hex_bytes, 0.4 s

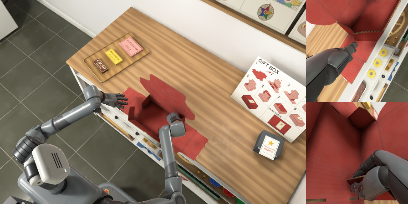R 85 1405 617, 28 95 11, -39 1 92, 0, tips 17 37 123, 24 50 124, 6 51 123, -13 51 120. L -287 1360 705, -20 98 -3, -87 -19 -45, 27, tips 58 -103 74, 33 -140 100, 6 -153 102, -22 -144 97. Base. Camera 2245, -3 88 48, 100 3 0

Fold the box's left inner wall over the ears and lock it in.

800800800800800800FFF800800800800800800800800800800800800995A2FA5DA88836586B7F800800800800800800800800800800800800800800800
